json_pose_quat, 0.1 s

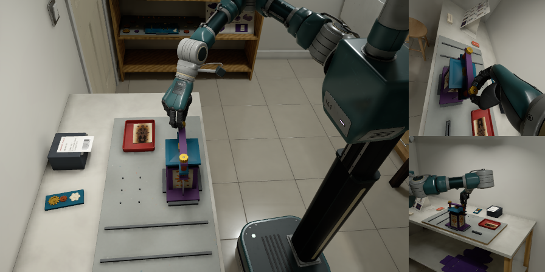R 498 -168 234, 0 0 -100, 58 81 0, 17, tips 14 29 124, 24 62 125, 7 61 125, -10 43 56, -22 42 51. Base. Camera 609 552 916, -18 -68 -71, -98 20 6
{"arm": {"position": [0.498, -0.168, 0.234], "rotation": [0.003, -0.305, -0.952, -0.001], "gripper": 0.017, "thumb": [0.014, 0.029, 0.124], "index": [0.024, 0.062, 0.125], "middle": [0.007, 0.061, 0.125], "ring": [-0.010, 0.043, 0.056], "little": [-0.022, 0.042, 0.051]}, "base": [0.000, 0.000, 0.000]}

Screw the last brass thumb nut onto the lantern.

{"arm": {"position": [0.497, -0.168, 0.233], "rotation": [0.003, -0.438, -0.899, -0.002], "gripper": 0.002, "thumb": [0.019, 0.054, 0.115], "index": [0.022, 0.050, 0.121], "middle": [0.006, 0.049, 0.120], "ring": [-0.011, 0.042, 0.056], "little": [-0.021, 0.041, 0.051]}}
